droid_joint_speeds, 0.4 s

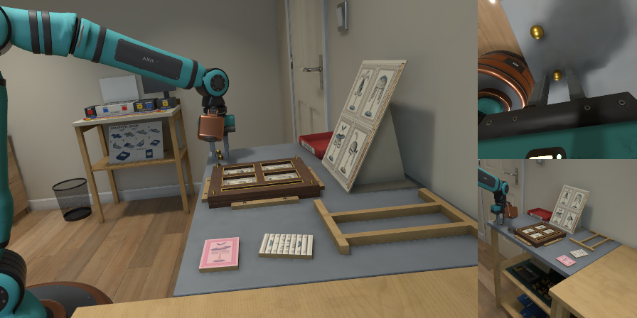R joints -38 8 106 0 66 119, 577 399 15, 0 0 -100, 99 15 0, 29. Camera 801 -584 293, -16 95 -28, 99 14 -11

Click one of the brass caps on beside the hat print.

[0.00, -0.01, 0.00, -0.01, -0.01, 0.01, 0.93]
